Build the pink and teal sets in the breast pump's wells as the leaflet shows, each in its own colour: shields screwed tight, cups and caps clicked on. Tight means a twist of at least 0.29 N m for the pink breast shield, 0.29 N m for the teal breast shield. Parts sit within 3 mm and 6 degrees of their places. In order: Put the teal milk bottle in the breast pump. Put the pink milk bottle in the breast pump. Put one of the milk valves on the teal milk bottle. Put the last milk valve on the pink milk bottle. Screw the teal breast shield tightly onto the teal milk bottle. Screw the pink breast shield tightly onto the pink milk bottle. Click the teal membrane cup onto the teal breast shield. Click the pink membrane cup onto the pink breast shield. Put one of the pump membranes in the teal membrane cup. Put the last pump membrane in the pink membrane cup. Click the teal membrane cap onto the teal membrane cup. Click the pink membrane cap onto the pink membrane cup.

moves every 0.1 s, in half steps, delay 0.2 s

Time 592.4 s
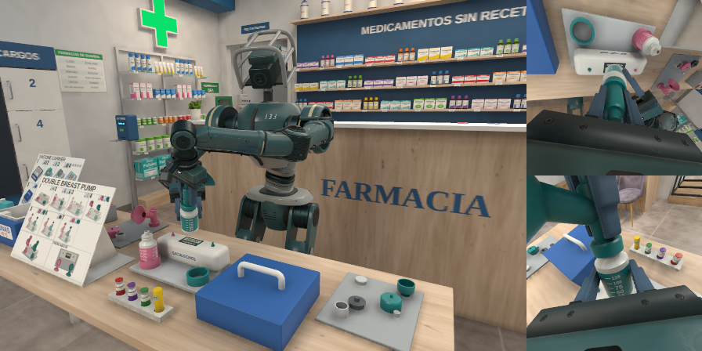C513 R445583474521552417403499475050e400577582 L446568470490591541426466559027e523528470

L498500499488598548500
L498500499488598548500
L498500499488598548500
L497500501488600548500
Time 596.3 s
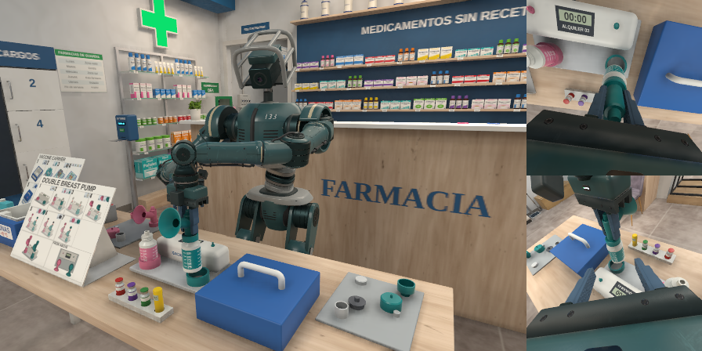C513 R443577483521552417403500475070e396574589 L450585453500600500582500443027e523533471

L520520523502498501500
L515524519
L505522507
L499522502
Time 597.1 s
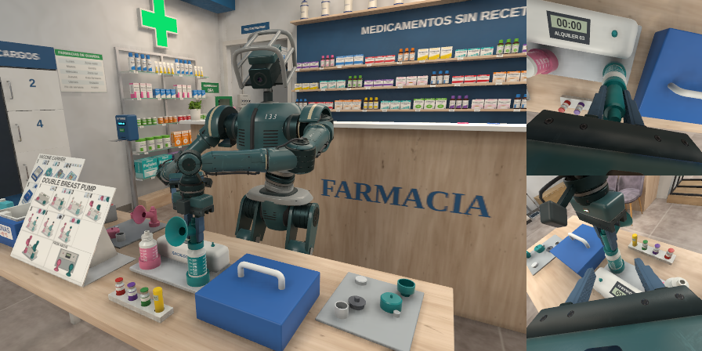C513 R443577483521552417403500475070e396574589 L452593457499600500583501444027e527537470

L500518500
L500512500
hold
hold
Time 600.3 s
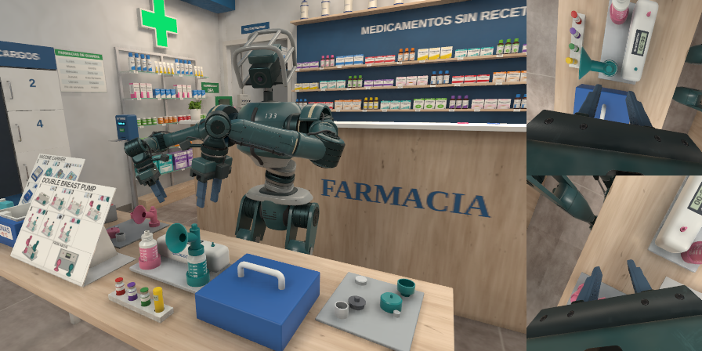C513 R403590542535594506522498403046e380542614 L463565455478597510546501589044e546532465

R430532575482430527500 L533494487498392517500
R438536568481434522500 L536498486498396514500
R452540553483444516500 L533502487494406513500
R469538532488458512500 L526504488494424508500
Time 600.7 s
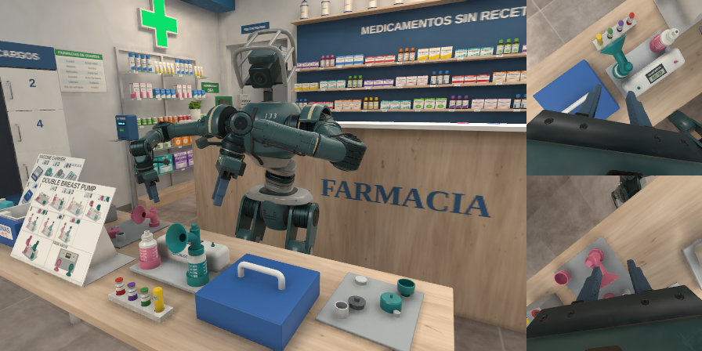C513 R388596559510599509567499426046e383530629 L470564453467594488469501595044e560534465

R485522513492478507500 L514502494497456505500
hold
hold
hold
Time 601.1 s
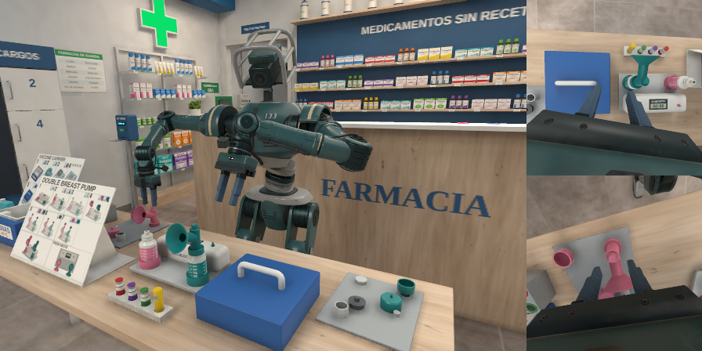C513 R381603567500600500587500451046e387519636 L475564451472590468424500565044e563535465

R500500500
hold
hold
R506522512500500500495
R510544520
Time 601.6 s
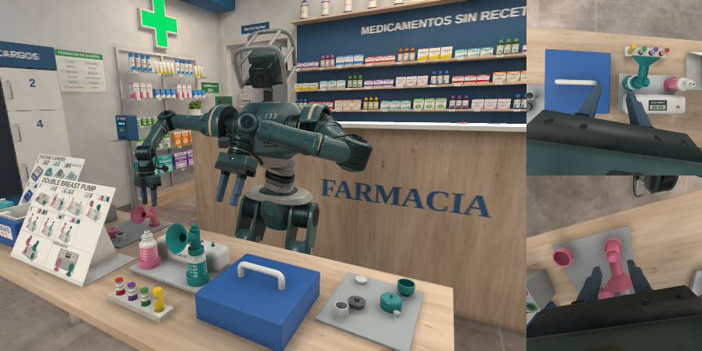C513 R381603567500600500587500450046e387519636 L475564451472591468424500565044e563535465

R509562518
R504568506
R500562500
R500546500
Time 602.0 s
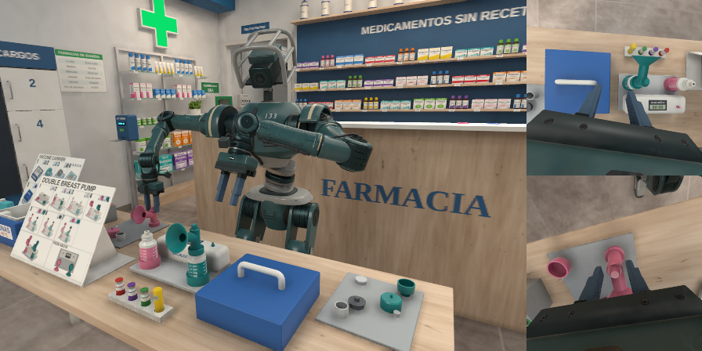C513 R382613570500600500587500450041e387520636 L475564451472591468424500565044e563535465

R500524500
R500508500
hold
R500498500500500500460
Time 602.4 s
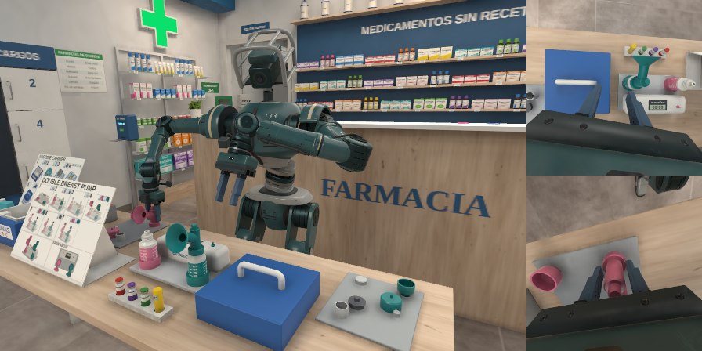C513 R383621570500600500587500450041e385526634 L475564451472591468424500565044e563535465

hold
R500500500
hold
hold
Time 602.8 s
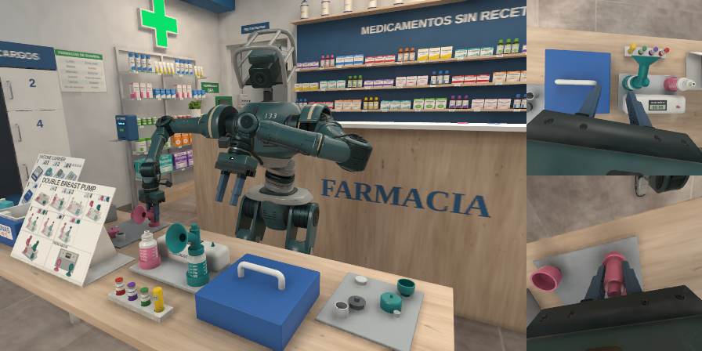C513 R383621570500600500587500450027e385526634 L475564451472591468424500565044e563535465

hold
R501472498500498500500
R505444494
R518430476500494500500
R536432453501492498500
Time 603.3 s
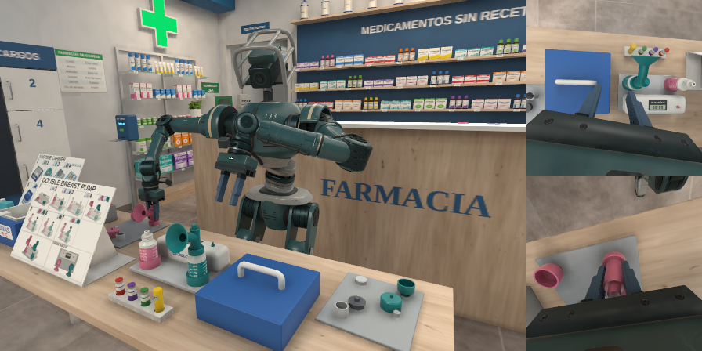C513 R382617570500600500587500451027e386525634 L475564451472591468424500565044e563535465

R550440433501490498500
R554450424500488500500
R554456420500488500500
R552460416500490500500
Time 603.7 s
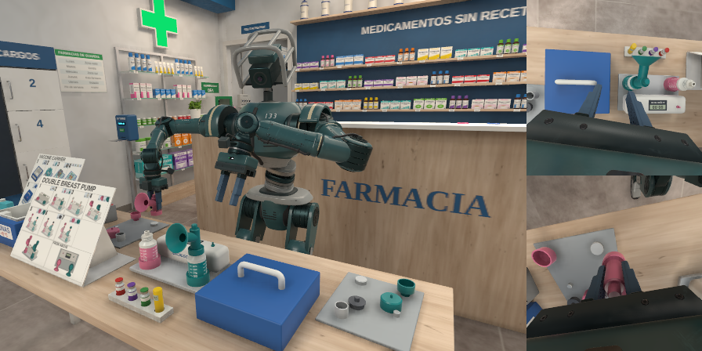C513 R392602557500600500591500458027e384530630 L475564451472591468424500565044e563535465

R550462411500490500500
R546466409500488500500
R541468406500488500500
R538470403500490500500
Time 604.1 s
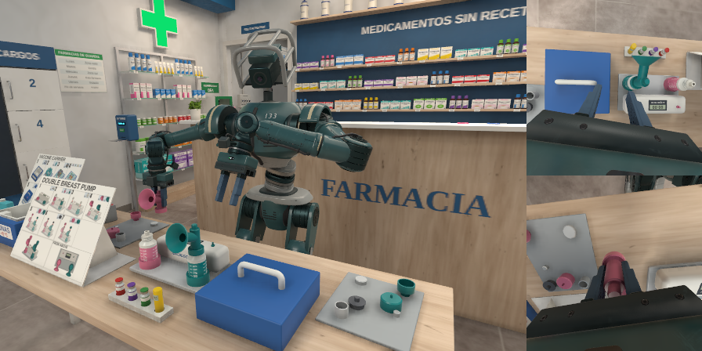C513 R402595541500600500593500464027e381543616 L475564451472591468424500565044e563535465

R531472399500490500500e503504384
R523474398500488500500e501474392
R514474398498488499500e506462401
R508476395497488501500e515466405 L500500500
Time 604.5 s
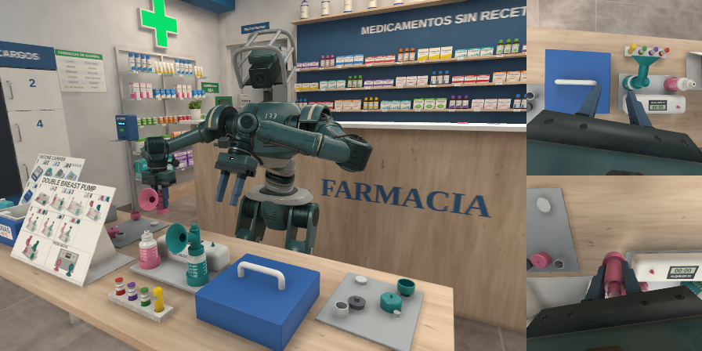C513 R409589520500600501596500472027e382550591 L475564451472591468424500565044e563535465

R502480394497490501500e523470407
R498484394500490500500e527464411
R493488395500490500500e535466415
R490492397497490501500
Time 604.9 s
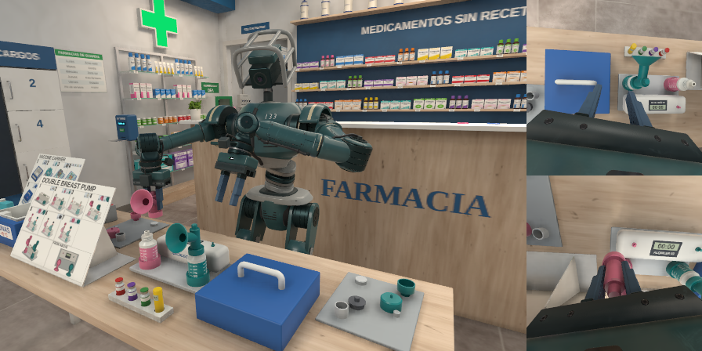C513 R410584498500600501598500480027e385543569 L475564451472591468424500565044e563535465

R493504414497490501500
R493514437497492501500
R493514468
R496506489
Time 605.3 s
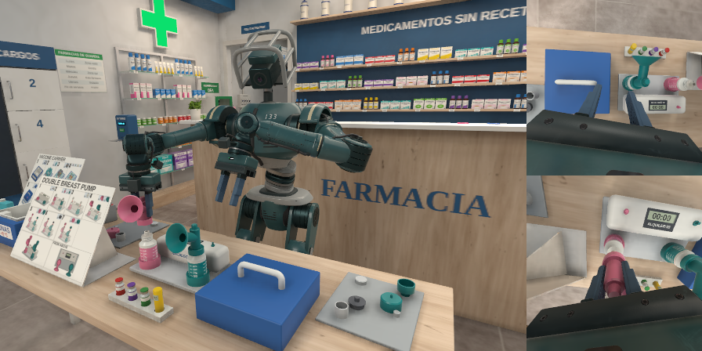C513 R409584478500600501599500487027e393537552 L475564451472591468424500565044e563535465

hold
hold
hold
hold
hold
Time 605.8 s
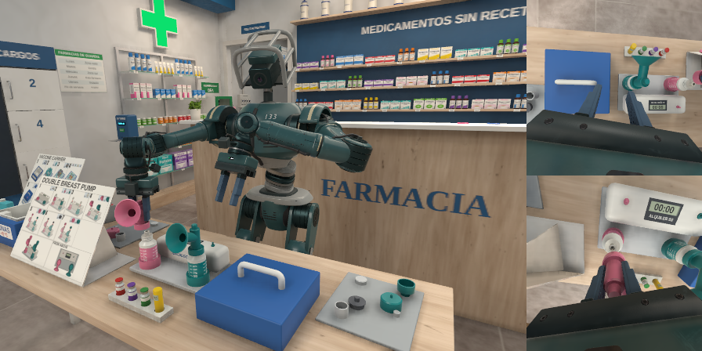C513 R409585475500600500599500488027e396537549 L475564451472591468424500566044e563535465

R501508512487500505500
R505514522473500509500
R506516529467500513500
R508516530468500511500
R508516529468500511500
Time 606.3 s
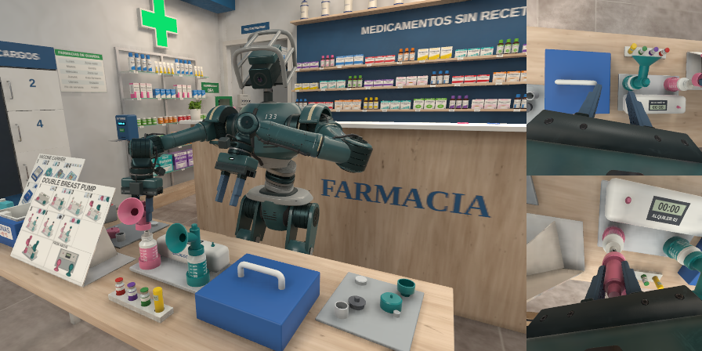C513 R409587479493599484599505487027e390541559 L475564451472591468424500566044e563535465

R508516526471500510500
R506516516481498507500
R502518505
R499516497
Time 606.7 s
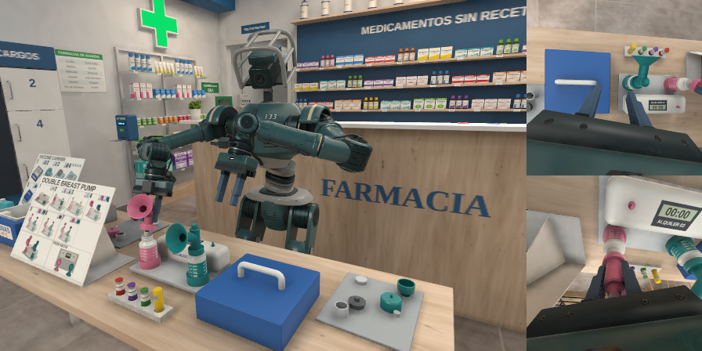C513 R411590484487593466599509486027e385544569 L475564451472591468424500566044e563535465

R497510496
R497504496
R498502495
R498500495503500499500
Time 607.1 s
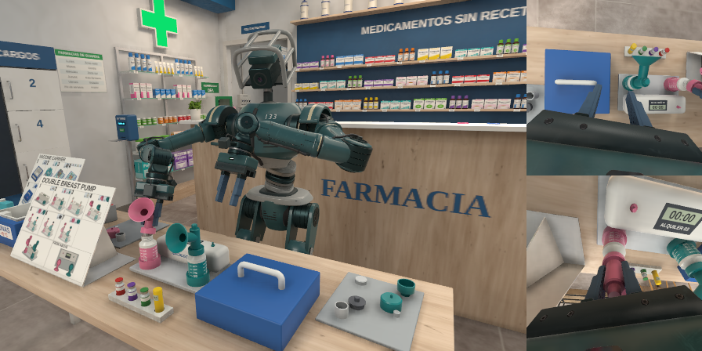C513 R411593484487593465599509487027e385545571 L475564451472591468424500565044e563535465

R498500495505502498500
R497498492510502498500
R497498492513500495500
R498500495520500492500
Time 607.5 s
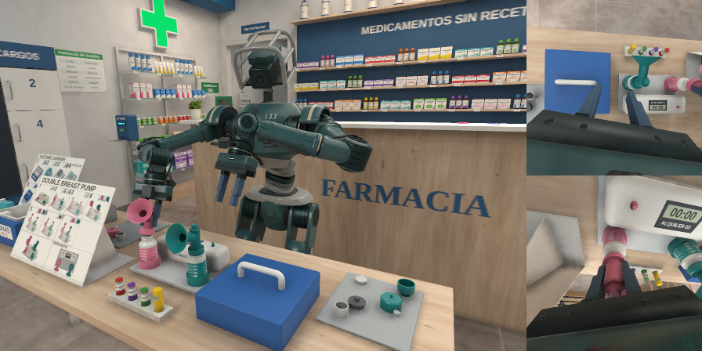C513 R410593482488594469599508486027e386545568 L475564451472591468424500565044e563535465

R497502496522500491500
R498500495524500492500
R498500495524500492500
R500502496522500491500
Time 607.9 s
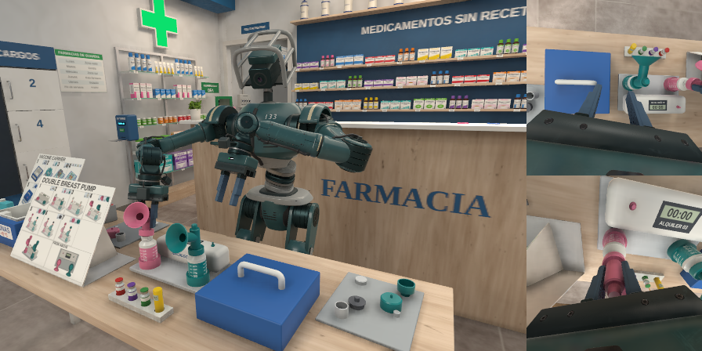C513 R410593482493598482599505487027e388544563 L475564451472591468424500565044e563535465

R499504497520500492500
R501508498513500495500
R500510500508500497500
R500508500
